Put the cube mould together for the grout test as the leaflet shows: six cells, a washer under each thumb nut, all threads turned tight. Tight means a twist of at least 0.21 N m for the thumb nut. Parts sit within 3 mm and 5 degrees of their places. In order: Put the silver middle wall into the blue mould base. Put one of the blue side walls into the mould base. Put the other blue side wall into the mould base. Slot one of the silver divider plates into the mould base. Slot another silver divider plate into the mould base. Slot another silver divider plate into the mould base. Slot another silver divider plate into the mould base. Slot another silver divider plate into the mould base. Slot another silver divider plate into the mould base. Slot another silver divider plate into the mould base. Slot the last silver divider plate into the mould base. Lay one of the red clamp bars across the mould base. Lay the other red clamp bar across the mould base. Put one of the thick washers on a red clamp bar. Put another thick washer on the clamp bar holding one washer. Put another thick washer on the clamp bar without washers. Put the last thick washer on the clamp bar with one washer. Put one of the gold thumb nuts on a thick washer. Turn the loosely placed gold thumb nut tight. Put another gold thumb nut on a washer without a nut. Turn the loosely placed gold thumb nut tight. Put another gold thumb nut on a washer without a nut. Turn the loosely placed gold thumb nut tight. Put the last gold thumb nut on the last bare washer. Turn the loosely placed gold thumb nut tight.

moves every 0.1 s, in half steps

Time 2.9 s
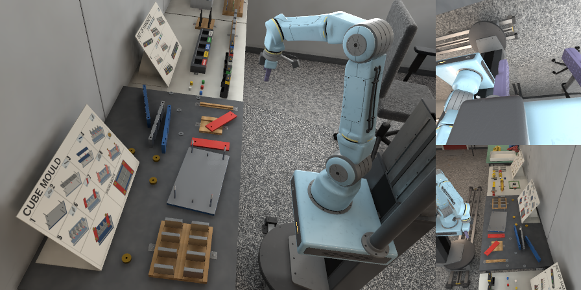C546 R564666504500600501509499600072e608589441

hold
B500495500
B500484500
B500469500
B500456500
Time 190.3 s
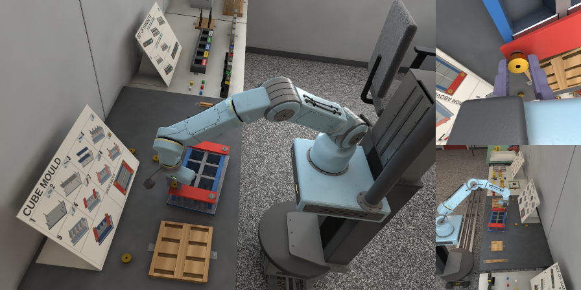C546 R481711407500600500585500448026e552623414

R507498510500612500500
R509498506500612500500
R511498505500610500500
R509498503501598502500
R507498500503576501500
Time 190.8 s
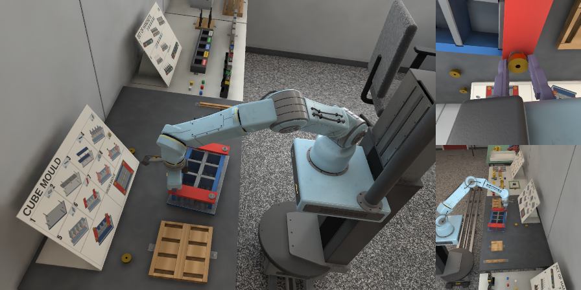C546 R484711409500600500503500400026e556625405

R504498499500544500500
R501498497500514500500
hold
hold
R499498498500500500511
hold
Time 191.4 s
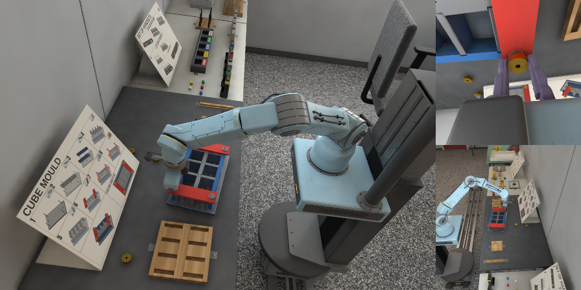C546 R484711409500600500490500400028e557626403

hold
R501500497500498500500
R500500500500482500500
R493502505500452500500
R489502505500422500500
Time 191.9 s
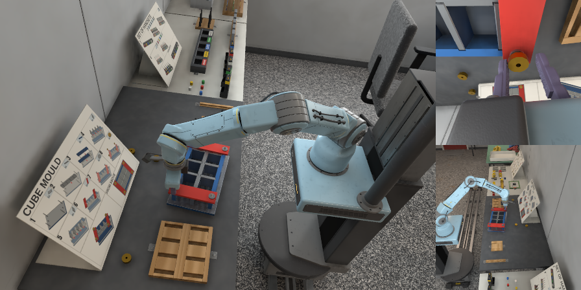C546 R483711409500600500506500400037e556625404

R485502503499400498500
R485500493499390498500
R488502489500388500500
R490500485500386500500
R491500484500388500500
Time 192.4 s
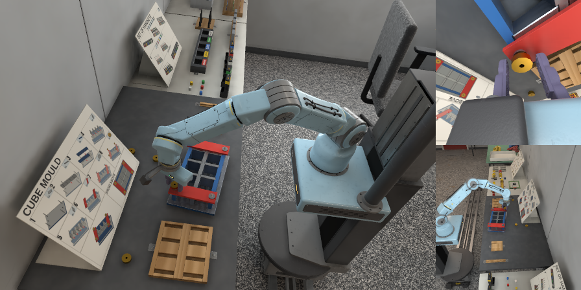C546 R480711407500600500588500453037e552624414

R495500482499386498500
R500500483499388498500
R503500483500388500500
R508500483500388500500
R511500485500386500500
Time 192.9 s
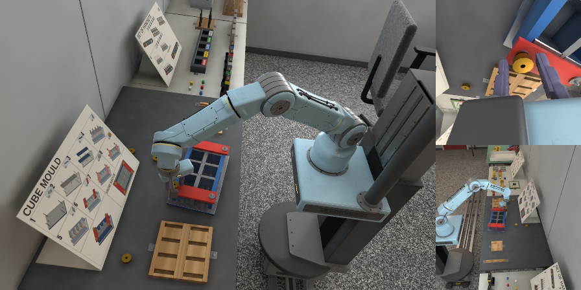C546 R480711403500600500583500555037e549623421

R515500490499386498500e495490535
R516500491499386498500
R517500496498388501500
R519500499498386501500
R519498504500388500500
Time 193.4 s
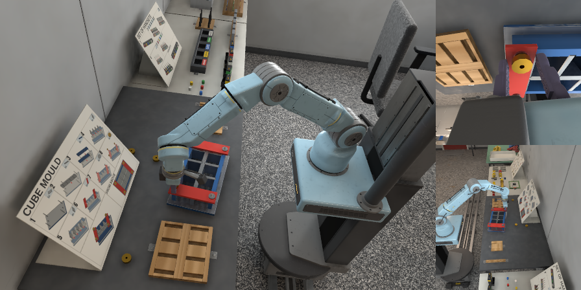C546 R484711401500600500490500600037e548620430

R516500506500388500500
R516500509499388498500
R512500514499388498500
R509500516498390501500
R507500517498392501500
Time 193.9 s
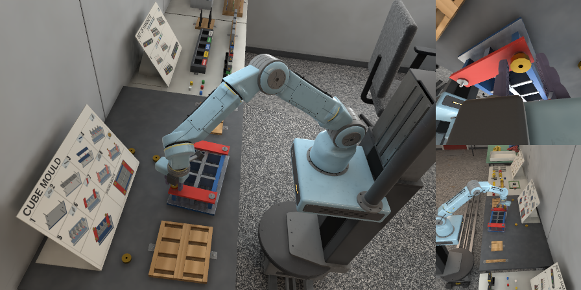C546 R488711403500600500408500540037e547619440

R504500517500392500500
R500500517499392498500
R496500515497394499500
R491500516498398501500
R492500513500400500500e485520539
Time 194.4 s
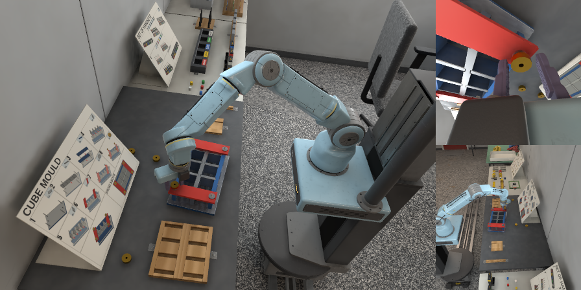C546 R487711408500600500418500443037e544621449

R488502511499402498500e479538558
R485502510497400499500e471556568
R486502507497402499500e471566564
R487500502500410500500e476560543
R488500493500418500500e484544518
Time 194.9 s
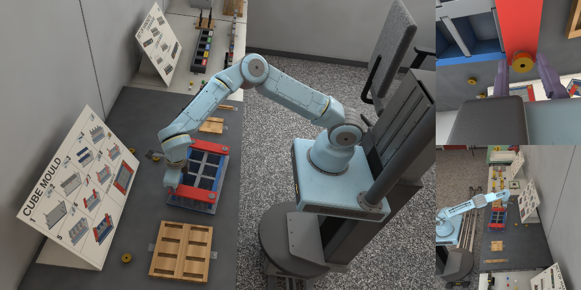C546 R484711410500600500495500400037e538635464

R492500491498440501492
R498500494500474500500
hold
R501500497500500500500
R500500500500500500470
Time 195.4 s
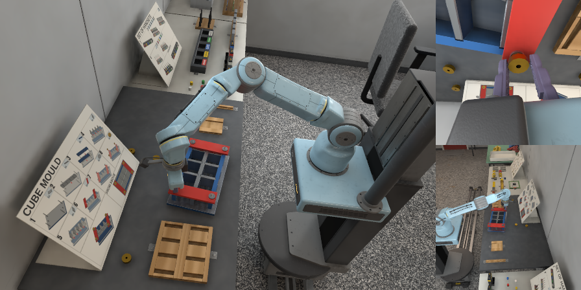C546 R483711408500600500522500403029e537638464

hold
hold
hold
R501500502500518500500
R504500502500546500500
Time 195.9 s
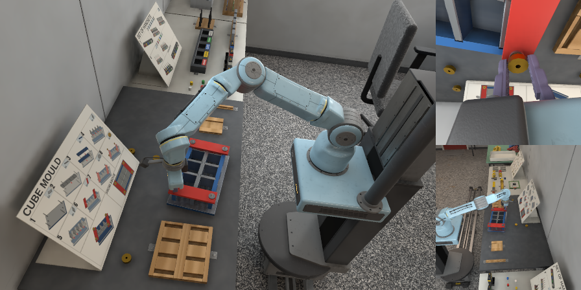C546 R483711408500600500517500402026e537637464

R507500500500572500500e507480493
R509500499502590499500e516456470
R511500498502598499500e524438447
R509500496503600501500e530436431
R508500494503598501500e528450435
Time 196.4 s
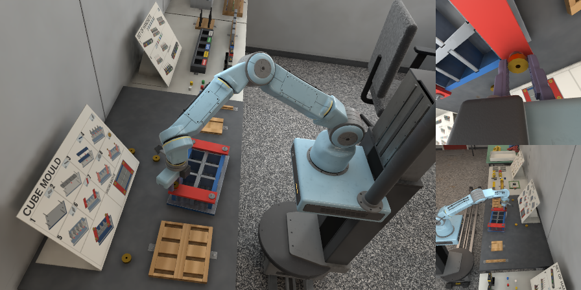C546 R486711408500600499440500420026e541626454

R504500492503600501500
R503500491503602501500
R502500489502606499500
R499500488502606499500
R497500488503608498500
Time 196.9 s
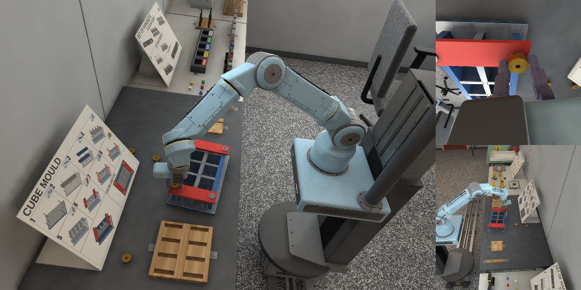C546 R487711405500600499400500506026e545620444

R495500489502608499500
R493500490502610499500
R489500491502612499500
R488500493502614499500
R487500495503616501500
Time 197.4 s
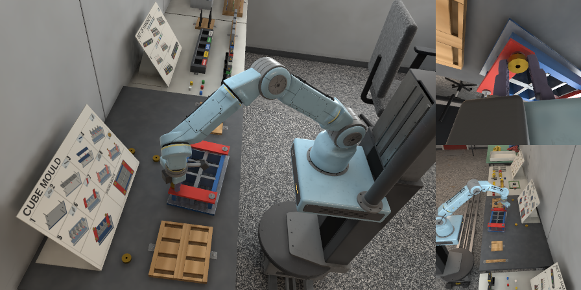C546 R485711402501600500456501590026e547620434

R486500497503614501500
R486500500503614501500
R485500503503614501500e502508474
R487500506502614499500e502508474
R488500508502612499500e504508471
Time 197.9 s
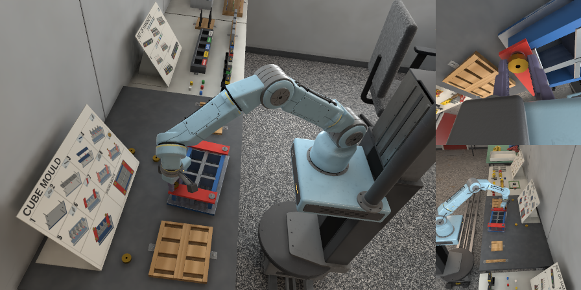C546 R482711403500600500559500581026e549621425

R490500510503612501500
R492500510502614499500
R495500511500614500500
R498500511500614500500
R501500512502614499500
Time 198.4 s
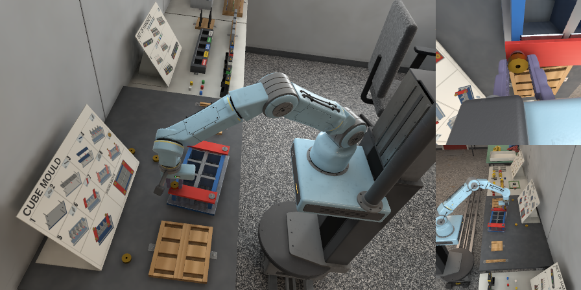C546 R481711406500600500599500486026e551622417

R502500511502610499500
R504500509500604500500
R505500507501592502500
R505500504501580502500
R505500504500564500500
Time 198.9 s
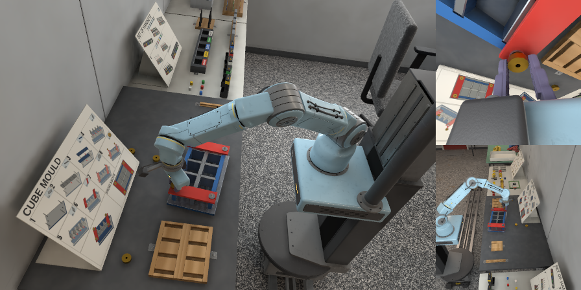C546 R482711408500600500550500413027e554624409

R507500503500546500500
R504500502500528500500
R502500499500512500500
R500500500
hold
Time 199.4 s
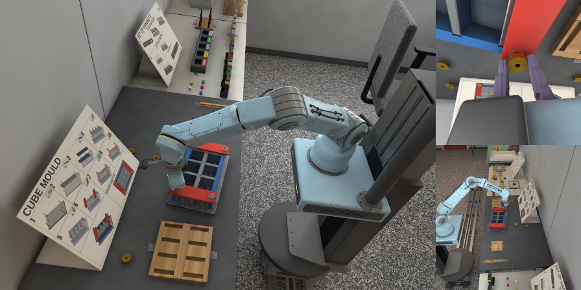C546 R483711409500600500528500404026e555624407

hold
R503500501500526500500
R506500501500550500500
R506500501500546500500
R506500501500536500500
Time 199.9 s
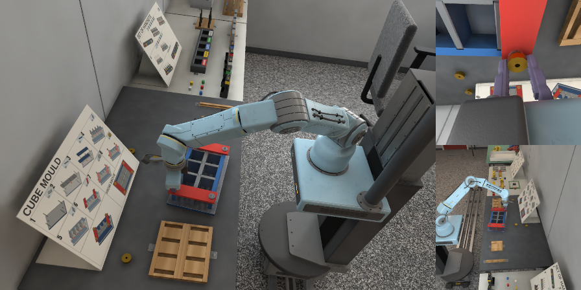C546 R483711409500600500500500400025e556625404

R503500501500522500500
hold
hold
R500500500502504499513
hold
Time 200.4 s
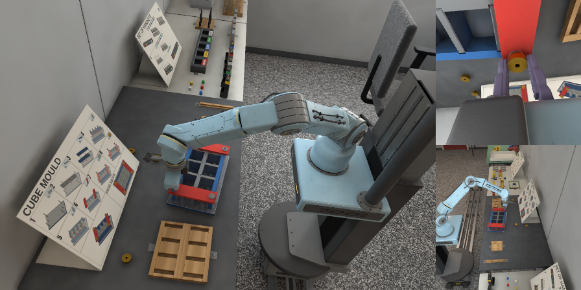C546 R484711409500600500494500400029e557625403

R500500500500502500500
hold
hold
hold
R499484503
R497468507500498500500
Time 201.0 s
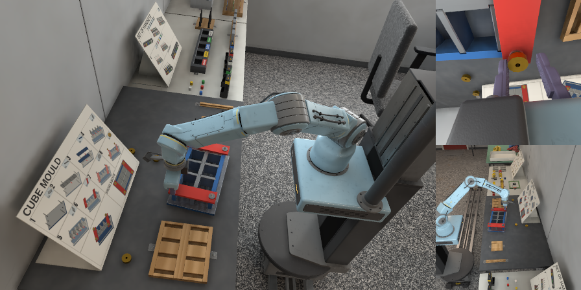C546 R484710409500600500494500400038e557625403

R493466515500486500500
R485476525500472500500
R475488539500448500500
R469494548500426500500
R466500553500414500500
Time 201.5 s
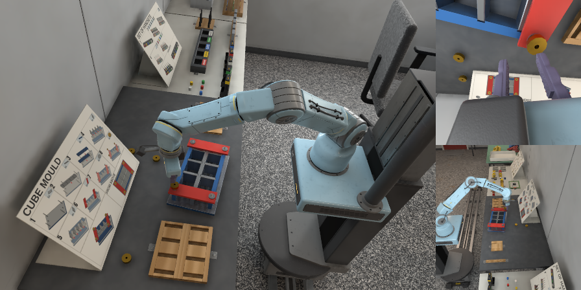C546 R479705417500600500532500405038e553622412

R464504554500412500500
R465506555500410500500
R465506555500412500500
R464508554500410500500
R463514556500410500500
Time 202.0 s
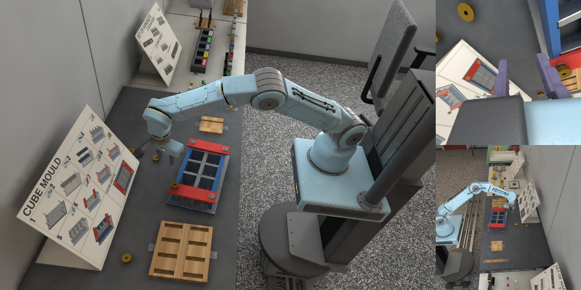C546 R469706432499600500592501461038e545625429

R463524556500412500500
R463534559500414500500
R463554556500428500500
R469566548500450500500
R481562530500474500500
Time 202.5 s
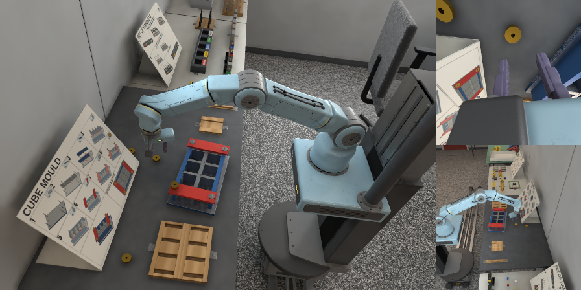C546 R460717447500600500595500530038e536639444

R490548514
R498524504
hold
hold
hold
